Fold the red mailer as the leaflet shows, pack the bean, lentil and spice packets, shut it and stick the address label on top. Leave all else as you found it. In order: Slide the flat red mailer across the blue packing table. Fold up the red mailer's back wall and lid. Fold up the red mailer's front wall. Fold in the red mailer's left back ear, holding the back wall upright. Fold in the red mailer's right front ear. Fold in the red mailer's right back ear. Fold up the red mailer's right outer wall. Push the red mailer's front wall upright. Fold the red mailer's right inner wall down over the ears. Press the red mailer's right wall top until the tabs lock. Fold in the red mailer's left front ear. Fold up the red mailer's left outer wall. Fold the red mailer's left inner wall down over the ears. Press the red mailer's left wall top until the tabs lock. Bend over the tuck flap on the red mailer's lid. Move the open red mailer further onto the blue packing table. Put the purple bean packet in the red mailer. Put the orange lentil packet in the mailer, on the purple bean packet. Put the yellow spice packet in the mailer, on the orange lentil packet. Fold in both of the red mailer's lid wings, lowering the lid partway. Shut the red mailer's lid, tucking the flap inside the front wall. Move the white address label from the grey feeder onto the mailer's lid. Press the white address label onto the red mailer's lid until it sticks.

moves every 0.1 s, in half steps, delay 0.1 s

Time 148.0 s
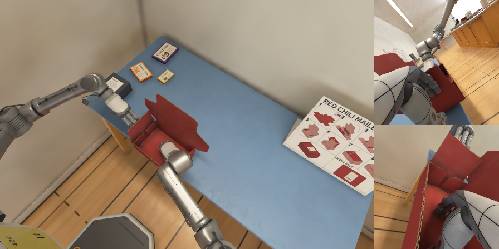C563 R487752333503600498450503587074t511506634i526595635m507597635r489597631e531694231 L442729366527594479426534558022t517461630i524426634m507420634r488413631e339693349

L527482479m500493502
Ri499501500 L527484477500500500500m500496501
L527490477504500503500
L527498477505500507500m500497500
L530500476505500507500
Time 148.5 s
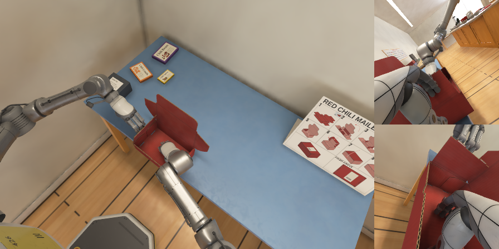C563 R487752332502600498450503587074t511506634i525596636m506597635r489597631e531694231 L449725361525595480426532559053t513484634i525414636m507415636r488413631e343693350

L529502477507500508500
L525508479507500508500
Ri500501500m501506503 L523512480507500508500
L522514482509500508500
Ri500502500 L522518482508500510500i501497499
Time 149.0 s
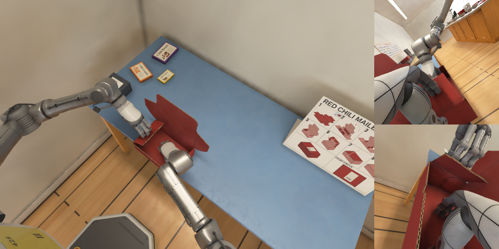C563 R487752332502600498450503586074t511506634i525596636m506597635r489597631e531694231 L456727356518597486424523560053t513484634i524417636m507413635r488413631e349693351

Rm502505502 L523530480511500515500i501496499
L522540482515500517500m500499500
L515546489515500517500i500499500
Rm501505502 L505548495515500517500i500501501m500499501
Ri499501499 L500546500516500520500m500500501
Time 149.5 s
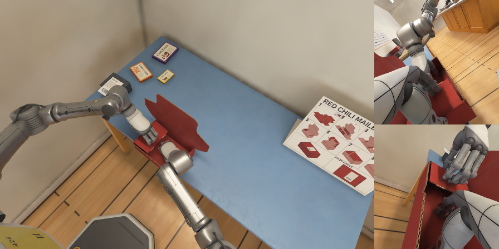C563 R487752332502600498450503587075t511506634i525597636m507597635r489597631e531694231 L460737352504600497422505562055t513484634i525413635m506413635r488413631e357694352

L495542503516500520500
Rm501504502 L490536508515500517500
L488526510510500510500m500501500
Ri500499501 L491514506505500505500i499501500m500502500
hold
